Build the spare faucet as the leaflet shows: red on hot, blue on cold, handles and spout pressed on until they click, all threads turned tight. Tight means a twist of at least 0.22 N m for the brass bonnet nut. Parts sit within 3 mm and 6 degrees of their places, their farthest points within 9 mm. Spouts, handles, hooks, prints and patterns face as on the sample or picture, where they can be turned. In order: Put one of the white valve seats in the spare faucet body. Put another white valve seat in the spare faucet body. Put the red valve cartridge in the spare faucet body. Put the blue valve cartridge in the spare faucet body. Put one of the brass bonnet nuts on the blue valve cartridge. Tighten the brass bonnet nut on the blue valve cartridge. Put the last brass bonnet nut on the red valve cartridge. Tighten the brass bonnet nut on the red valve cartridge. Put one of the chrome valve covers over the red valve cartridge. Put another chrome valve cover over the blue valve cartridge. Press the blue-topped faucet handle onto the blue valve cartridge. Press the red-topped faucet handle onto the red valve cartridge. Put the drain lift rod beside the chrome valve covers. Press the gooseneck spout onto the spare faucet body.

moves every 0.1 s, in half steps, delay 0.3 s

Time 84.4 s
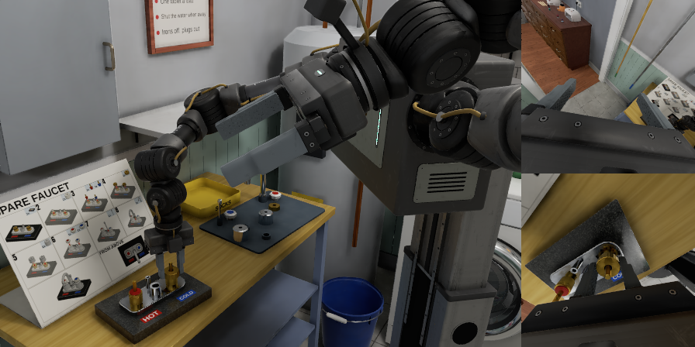C521 R447672509500600501591500541039e466578560 L490538363413548491488496599110e598514332

R500500500500622502500e500500500
R500500500500622502500e500498500
R500500500500624502500e500502500
R500500500500622502500
R500500500500622502500
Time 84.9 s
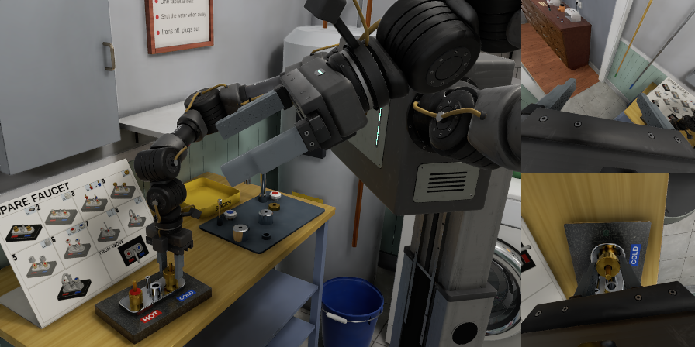C521 R447672509500600500582500442039e466578560 L490537363413548491488496599110e598514332

R500500500500616500500
R500500500500578500500
hold
R500500500500506500500
hold
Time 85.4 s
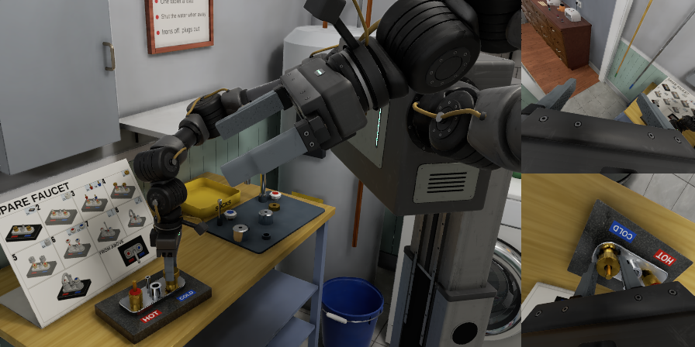C521 R447672509500600500495500400039e468582561 L490537363413548491488496599110e598514332

hold
R500500500500500500510
R500500500500500500508
hold
hold
R500498500500476500500e496490499
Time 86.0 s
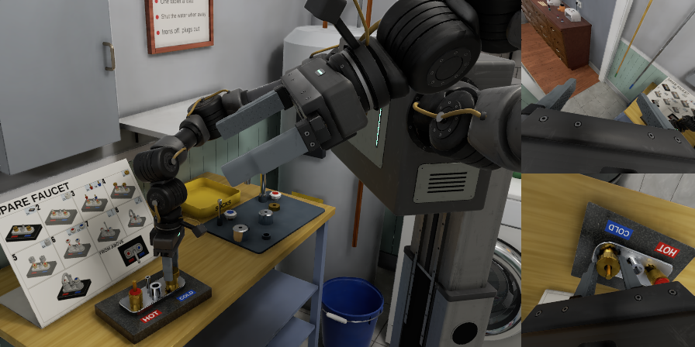C521 R447672509500600500488500401039e468583561 L490537363413548491488496599110e598514332

R500498500500432500500
R500500500500398500500
R502500500500384500500e489474494
R500500500500380500500
R500500500500382500500
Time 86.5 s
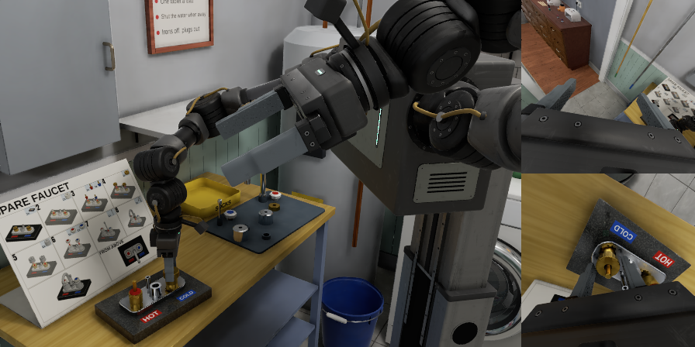C521 R447672508500600500525500403047e467581560 L490537363413548491488496599110e598514332

R500500502500382500500
R500498500500382500500e488468490
R500500500502382500500
R500500500500380500500
R500500500500380500500
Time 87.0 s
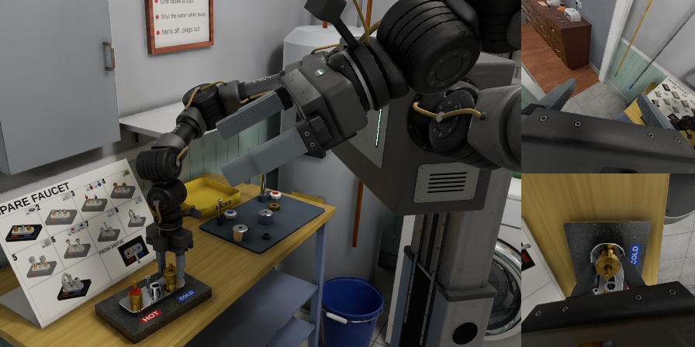C521 R447672509500600500592500461047e465576559 L490537363413548491488496599110e598514332

R500498502500382500500
R500498500500382500500
R500500500500382500500e491466481
R500500500500382500500
R500500500500382500500
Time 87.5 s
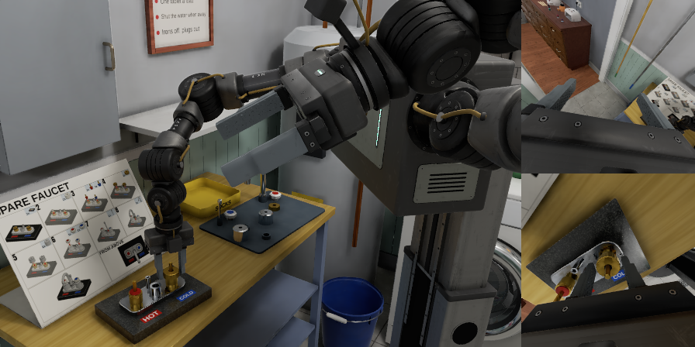C521 R447672509500600500582500557047e463569557 L490537363413548491488496599110e598514332

R500500500500382500500e496488490
R500498500500380500500e499496496
R502500502500380500500e500500500
R500500502500380500500e500500500
R500502500500380500500e500500498
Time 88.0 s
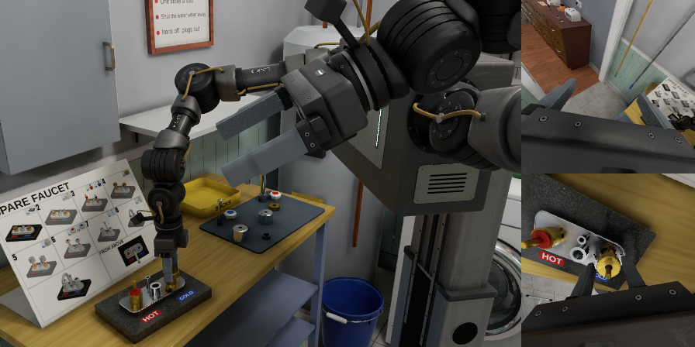C521 R447672508500600500485500599047e461562553 L490537362413548491488496599110e598514332

R500498500500382500500e500500500
R500500500500382500500e500504500
R500500500500382500500e500502500
R500500500500406500500e500502500
R500498500500448500500
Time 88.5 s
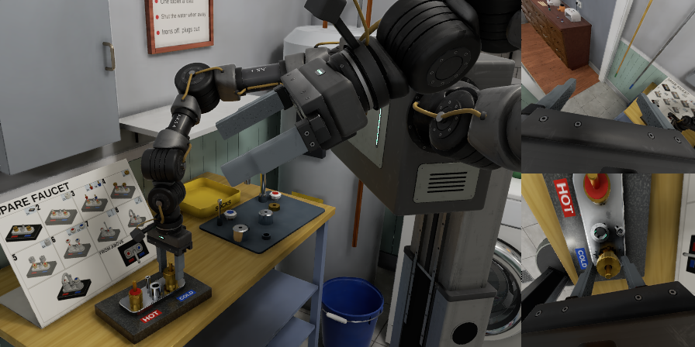C521 R447672508500600500413500549047e461562553 L490537362413548491488496599110e598514332

hold
hold
hold
R500500500500500500483
hold
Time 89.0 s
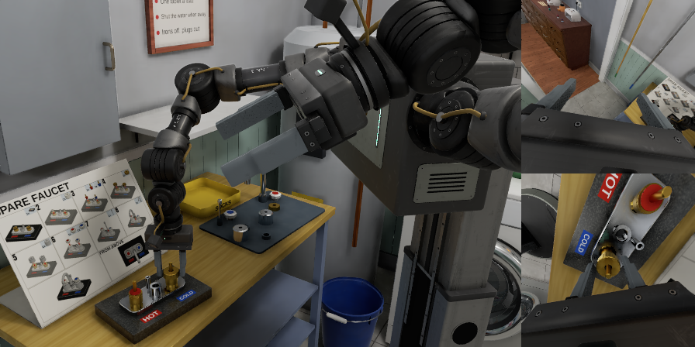C521 R447672508500600500400500498047e461562553 L490537363413548491488496599110e598514332

hold
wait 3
R500500500500524500500
R500500500500568500500
R500500500500604500500
R500500500500618500500
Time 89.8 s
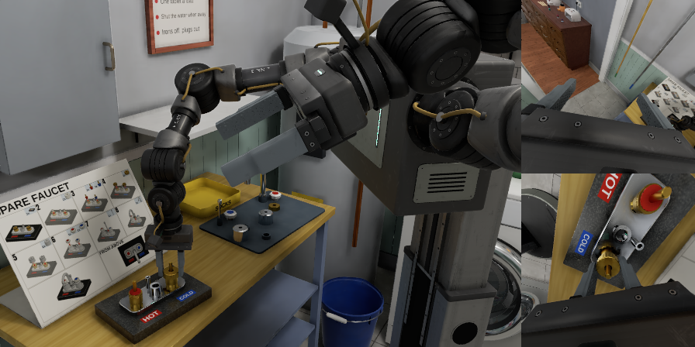C521 R447672508500600500400500498039e461563553 L490537363413548491488496599110e598514332

R500500500500618500500
R502500500500618500500
R502500500500618500500
R502500500500620502500
R502500500500620502500
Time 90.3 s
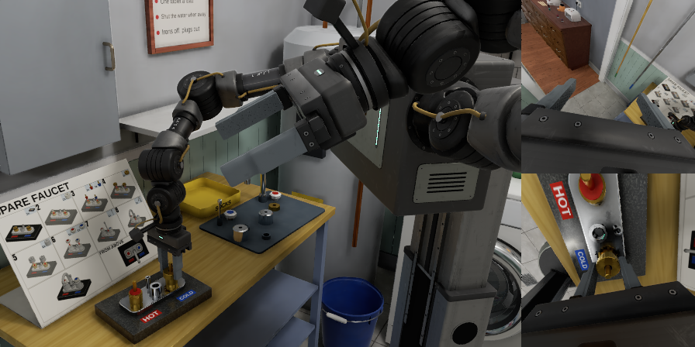C521 R447672508500600500428500569039e463568556 L490537363413548491488496599110e598514332

R502500500500620502500e507520507
R502500500500618500500
R502500500500618500500
R502500500500620500500
R502500500498618500500e505512505
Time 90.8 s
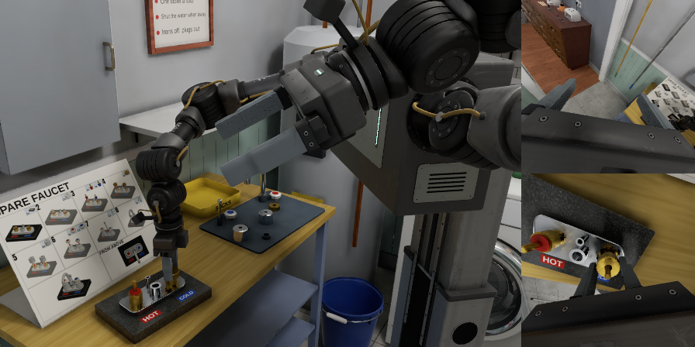C521 R447672509500600500521500598039e465575559 L490537363413548491488496599110e598514332

R502500500498618500500e503506504
R502500500500620500500e498494498
R502500498500620502500
R500500498500620502500e500498500
R500500498498618502500e500502502
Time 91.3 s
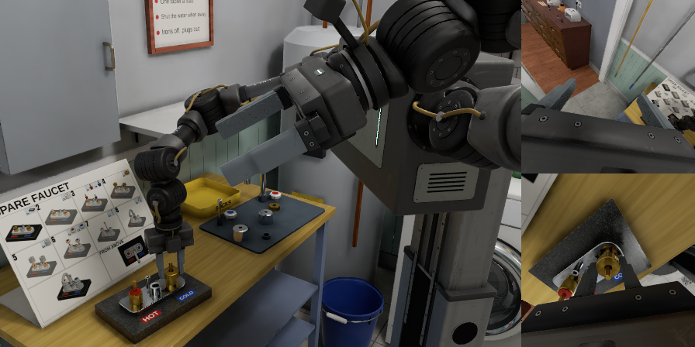C521 R447672509500600501597500525039e466579560 L490537363413548491488496599110e598514332

R500500500498618502500e498496502
R500500500498620502500e498496502
R500500500500620502500e500498500
R500500500500620502500
R500500500500620502500
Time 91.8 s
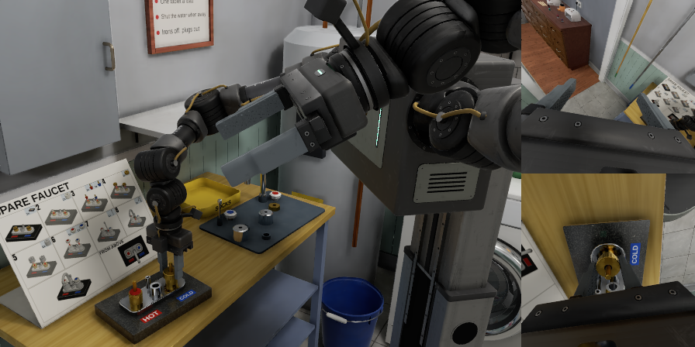C521 R447672509500600500579500439039e466579560 L490538363413548491488496599110e598514332

R500500500500598500500
R502500500500556500500
hold
hold
hold
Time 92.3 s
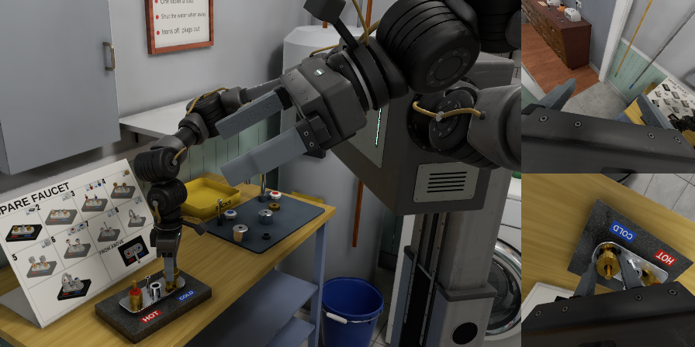C521 R447672509500600500496500400040e468582561 L490537363413548491488496599110e598514332

R500502500500502500510
R500502500500502500509
hold
hold
hold
hold
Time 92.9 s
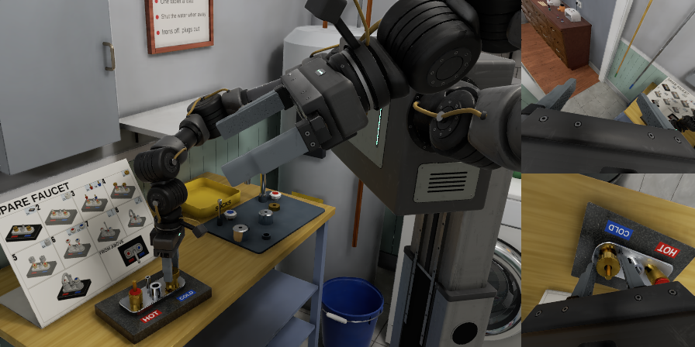C521 R447672508500600500488500401049e468582561 L490537363413548491488496599110e598514332

R500498500
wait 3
R500500500500454500500e493486497
R500500500500408500500
R500500500500380500500
R500500500500378500500e489472494
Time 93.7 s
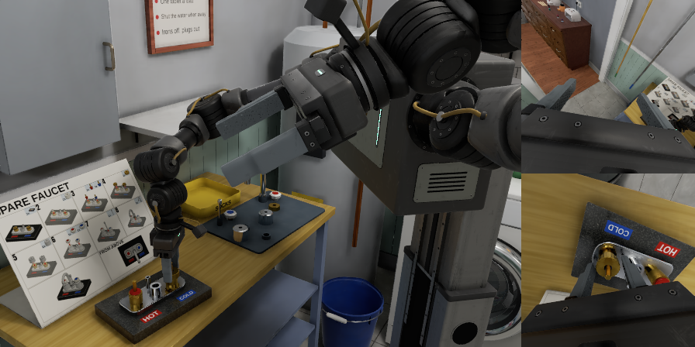C521 R447672508500600500487500401048e468583560 L490537363413548491488496599110e598514332

R500500502500376500500
R500498502502378500500
R500498500502378500500
R500498500500376500500e488466488
R500498500500376500500
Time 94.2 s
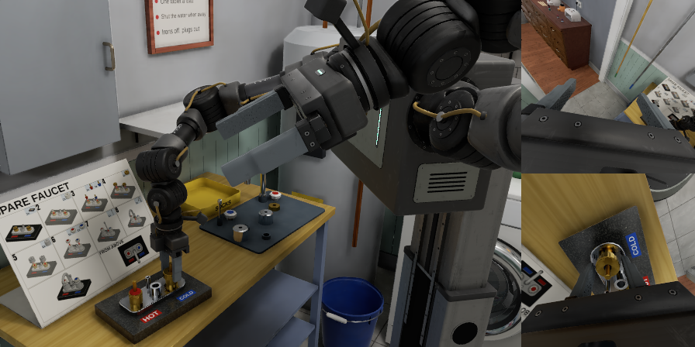C521 R447672509499600500577500437048e465575559 L490537363413548491488496599110e598514332

R500500500500378500500
R500500500500380500500
R500500500500378500500
R500498500502378500500e493470483
R500500500502384500500
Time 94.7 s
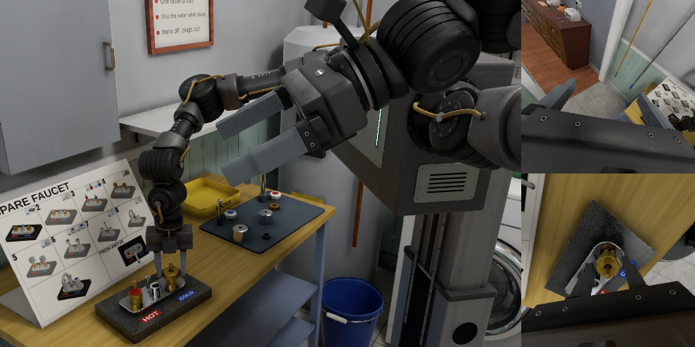C521 R447672508499600500594501535048e463568556 L490537363413548491488496599110e598514332

R500498500500422500500
hold
R500500500500494500500
hold
hold
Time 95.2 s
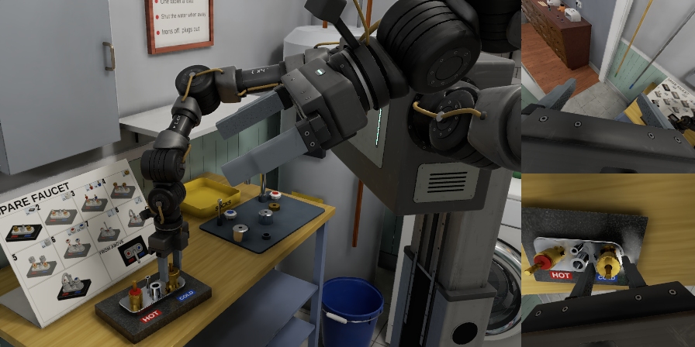C521 R447672508500600500537500593048e462563553 L490537362413548491488496599110e598514332

R515488495500504500500
R534478494500506500500e497482507
R561462502500512500500e498474523
R584456518500518500500e500476536
R588462550500522500500e505478566
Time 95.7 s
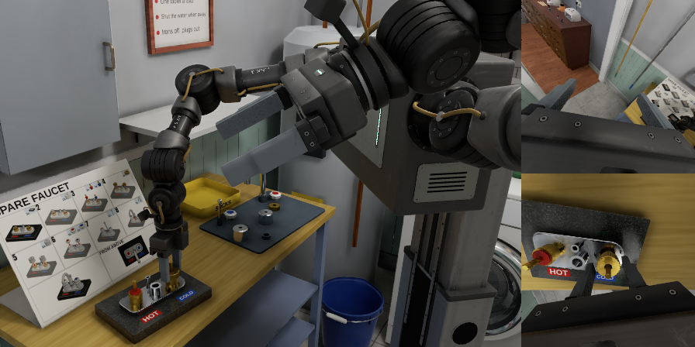C521 R448671508500600500536500593048e461562554 L490538363413548491488496599110e598514332

R577480580500522500500
R564496603500520498500
R554506613500518498500
R551510617500518498500
R548510614500518500500
